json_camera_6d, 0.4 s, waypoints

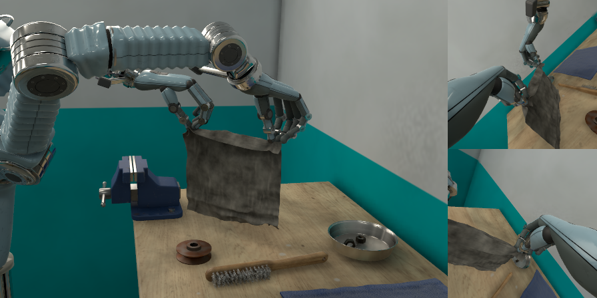R 103 -28 971, -3 96 27, 75 -16 64, 0, tips 16 83 125, 24 91 128, 7 92 128, -11 90 122, -28 93 107. L -69 -58 1063, 23 94 26, -97 21 11, 0, tips 15 -80 126, 24 -93 127, 6 -92 126, -11 -90 123, -28 -93 107. Camera 500, 3 -96 -27
{"right": {"position": [0.103, -0.028, 0.971], "rotation": [-0.662, -0.220, 0.716, 0.749, -0.158, 0.643], "gripper": 0.000, "thumb": [0.016, 0.083, 0.125], "index": [0.024, 0.091, 0.128], "middle": [0.007, 0.092, 0.128], "ring": [-0.011, 0.090, 0.122], "little": [-0.028, 0.093, 0.107]}, "left": {"position": [-0.069, -0.058, 1.063], "rotation": [-0.050, 0.273, -0.961, -0.972, 0.206, 0.110], "gripper": 0.000, "thumb": [0.015, -0.080, 0.126], "index": [0.024, -0.093, 0.127], "middle": [0.006, -0.092, 0.126], "ring": [-0.011, -0.090, 0.123], "little": [-0.028, -0.093, 0.107]}}

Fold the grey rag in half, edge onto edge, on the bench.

{"right": {"position": [0.105, 0.013, 0.985], "rotation": [-0.662, -0.219, 0.716, 0.749, -0.159, 0.644], "gripper": 0.000, "thumb": [0.018, 0.097, 0.119], "index": [0.022, 0.081, 0.124], "middle": [0.006, 0.085, 0.125], "ring": [-0.011, 0.090, 0.122], "little": [-0.028, 0.093, 0.107]}, "left": {"position": [-0.069, -0.018, 1.079], "rotation": [-0.050, 0.272, -0.961, -0.978, 0.180, 0.102], "gripper": 0.000, "thumb": [0.018, -0.090, 0.122], "index": [0.022, -0.085, 0.124], "middle": [0.006, -0.089, 0.125], "ring": [-0.011, -0.090, 0.123], "little": [-0.027, -0.093, 0.106]}}
